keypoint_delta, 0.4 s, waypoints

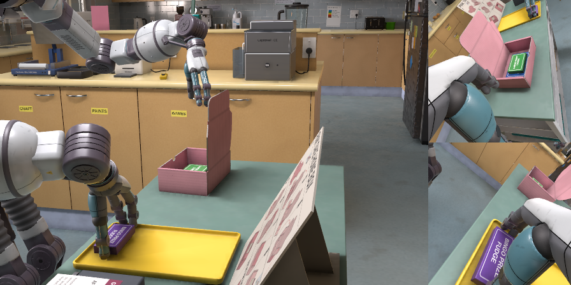R -219 465 985, 6 100 3, 17 -4 98, 115, tips 21 -6 154, 30 132 153, 6 126 155. L -65 293 1670, 0 100 0, -29 0 96, 119, tips 21 13 152, 30 -130 153, 5 -130 155. Base. Camera 1269, 0 26 97, 100 2 0

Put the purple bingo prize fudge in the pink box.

R500502503505497514495503474t500510502i500490503m500496501 L499500500503499500501499500t500499501i500500500m500500500 B500500500
